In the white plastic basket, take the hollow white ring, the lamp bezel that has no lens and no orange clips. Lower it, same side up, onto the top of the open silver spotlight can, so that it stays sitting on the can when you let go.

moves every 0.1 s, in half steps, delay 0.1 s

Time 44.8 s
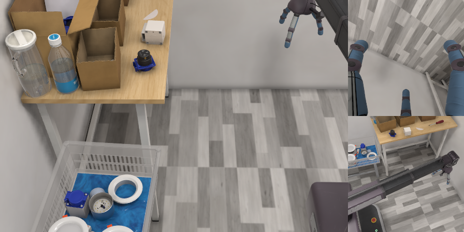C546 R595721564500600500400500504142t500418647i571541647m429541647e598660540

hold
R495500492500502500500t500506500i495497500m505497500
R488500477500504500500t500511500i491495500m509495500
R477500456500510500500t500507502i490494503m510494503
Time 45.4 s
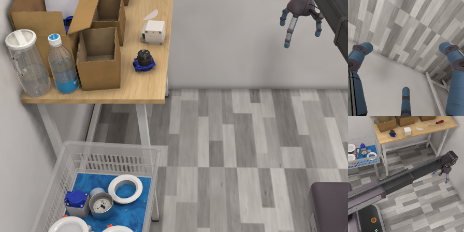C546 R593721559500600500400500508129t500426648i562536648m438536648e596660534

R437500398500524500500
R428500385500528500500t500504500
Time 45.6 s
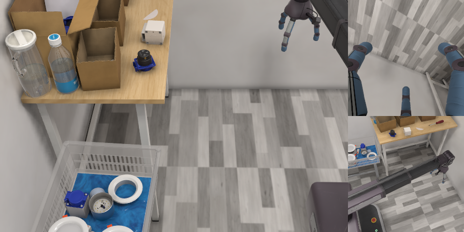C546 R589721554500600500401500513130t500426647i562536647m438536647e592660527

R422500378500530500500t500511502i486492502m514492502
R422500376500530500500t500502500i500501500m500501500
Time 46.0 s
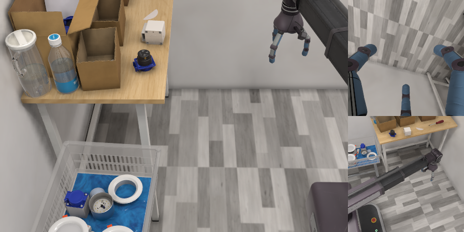C546 R577721535500600500404500528117t500432647i557533648m443533648e581660508

R424500377500528500500
R426500375500528500500t500499500
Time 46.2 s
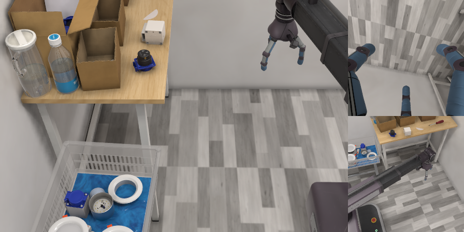C546 R570721523500600500407500538125t500430647i561536646m439536646e576660498

R428500373500528502500
R431500371500528502500
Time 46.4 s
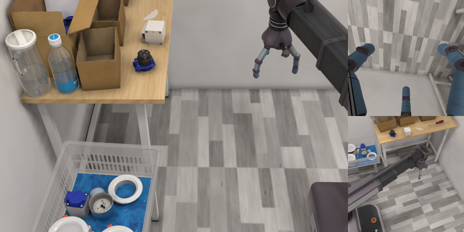C546 R565721515501600500410500543126t500429647i561536646m439536646e571660489

R433500371500528502500
R433500371498528500500
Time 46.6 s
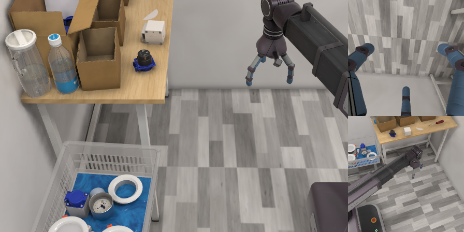C546 R558721502500600501414500552126t500429647i561536646m439536646e567660479

R435500371498528500500
R433500371498528500500
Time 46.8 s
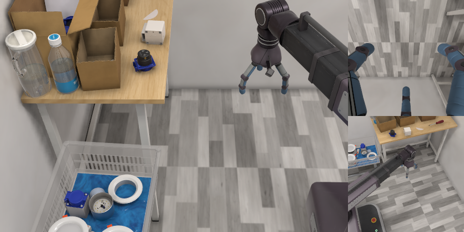C546 R554721495500600500418500557126t500429647i561536646m439536646e563660469

R433500371500528502500
R431500371500528502500
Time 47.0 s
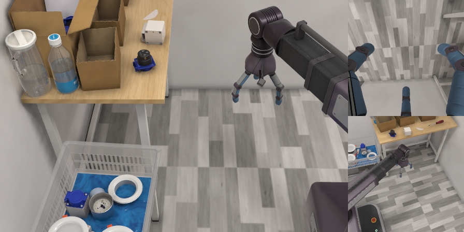C546 R549721484501600500422500563126t500429647i561536646m439536646e559660460

R430500373500528502500
R426500375500530500500
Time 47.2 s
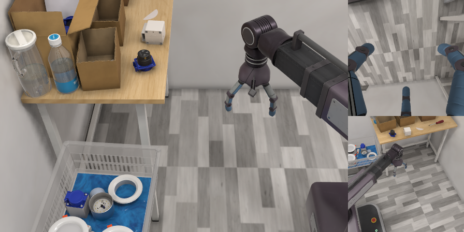C546 R542721472500600500429500570126t500429647i561536646m439536646e555660450

R422500378500530500500
R416500382500530500500
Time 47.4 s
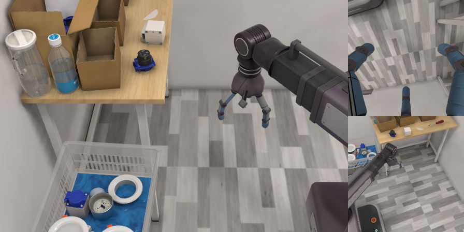C546 R537721464501600501433500574126t500429647i561536646m439536646e551660441

R410500386498530502500
R401500393498532502500
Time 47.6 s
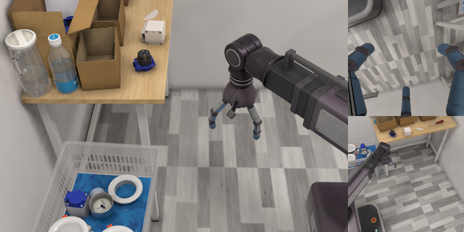C546 R529721453501600501441500581126t500429647i561536646m439536646e545660434

R392500403498534502500
R383500416500536502500
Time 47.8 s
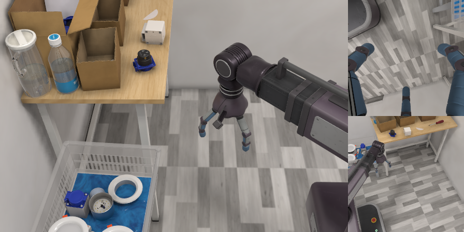C546 R521721444501600500449500586126t500429647i561536646m439536646e539660427

R376500430500536502500
R367500445500536502500
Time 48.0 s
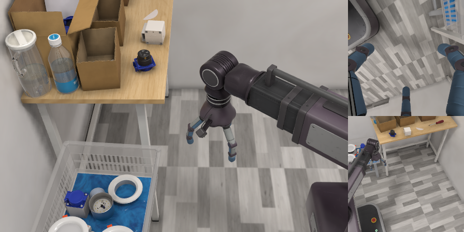C546 R511721438501600501458500591126t500429647i561536646m439536646e531660422

R362500463498534502500
R357500480498534502500
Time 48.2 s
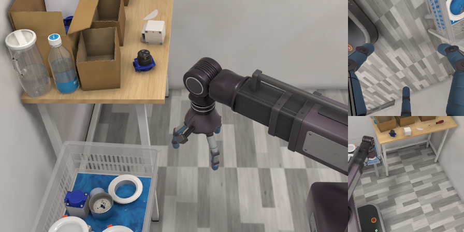C546 R503721435500600501465500594126t500429647i561536646m439536646e521660420

R356500494500532502500
R355500508500532500500
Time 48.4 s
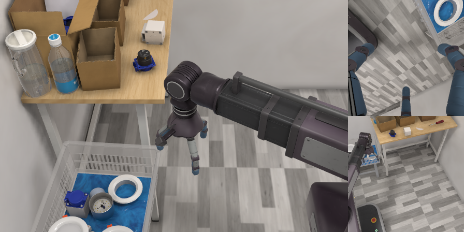C546 R492721433500600500473500596126t500429647i561536646m439536646e510660420

R354500518500532500500
R362500527500530500500
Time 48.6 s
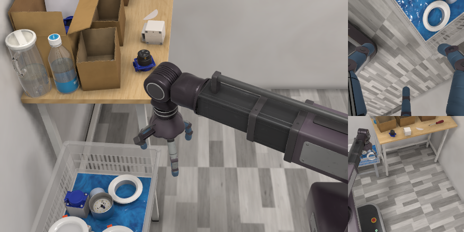C546 R480721434501600500482500598126t500429647i561536646m439536646e499660422

R372500529500526502500
R390500531500522502500
